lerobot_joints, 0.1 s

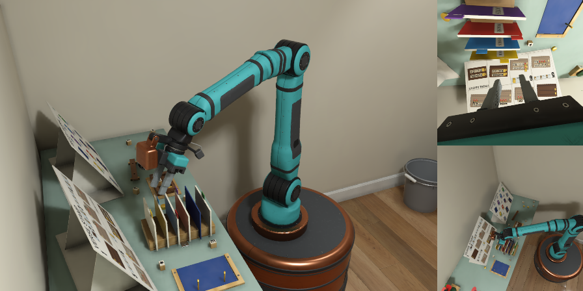R joints -23 -3 102 -8 52 16, 689 240 219, 49 9 -87, -18 98 0, 38. Camera 983 1247 960, -38 -78 -50, -90 44 -1
{"j1.pos": -23.0, "j2.pos": -3.1, "j3.pos": 102.2, "j4.pos": -8.0, "j5.pos": 51.8, "j6.pos": 15.9, "grip.pos": 35}

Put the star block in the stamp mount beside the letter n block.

{"j1.pos": -30.4, "j2.pos": 5.0, "j3.pos": 97.1, "j4.pos": -18.8, "j5.pos": 58.9, "j6.pos": 47.2, "grip.pos": 35}
